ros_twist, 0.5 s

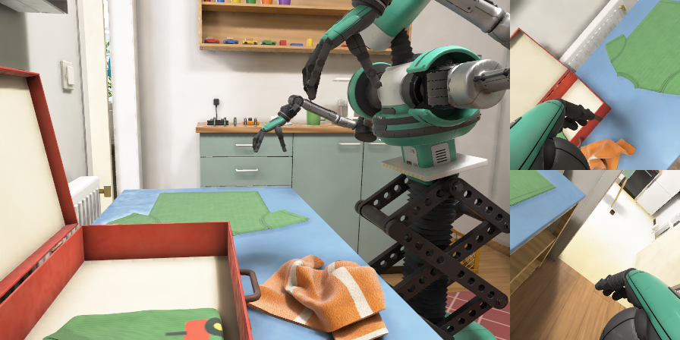R 422 -447 119, 0 0 -100, 100 0 0, 96, tips 15 -12 123, 21 106 124, 4 106 125, -13 107 122, -28 104 102. L 432 422 334, -16 4 -99, -95 25 17, 96, tips 15 12 123, 21 -106 124, 4 -106 125, -13 -107 122, -28 -104 102. Base. Camera 686 1139 304, -12 -98 -17, -99 13 1

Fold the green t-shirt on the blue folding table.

right_twist: {linear: {x: 0.015, y: 0.045, z: -0.006}, angular: {x: 0.00, y: 0.00, z: 0.00}}
right_gripper: {position: 0.082}
right_thumb: {thumb_x: 0.000, thumb_y: 0.022, thumb_z: 0.003}
right_index: {index_x: 0.000, index_y: -0.023, index_z: 0.002}
right_middle: {middle_x: 0.000, middle_y: -0.026, middle_z: 0.000}
right_ring: {ring_x: 0.000, ring_y: -0.026, ring_z: 0.000}
right_little: {little_x: 0.000, little_y: -0.019, little_z: 0.009}
left_twist: {linear: {x: 0.002, y: -0.046, z: -0.041}, angular: {x: 0.00, y: -0.03, z: 0.04}}
left_gripper: {position: 0.081}
left_thumb: {thumb_x: 0.000, thumb_y: -0.025, thumb_z: 0.002}
left_index: {index_x: 0.000, index_y: 0.023, index_z: 0.002}
left_middle: {middle_x: 0.000, middle_y: 0.026, middle_z: 0.000}
left_ring: {ring_x: 0.000, ring_y: 0.026, ring_z: 0.000}
left_little: {little_x: 0.000, little_y: 0.019, little_z: 0.009}
cmd_vel: {linear: {x: 0.001, y: 0.000}, angular: {z: 0.000}}
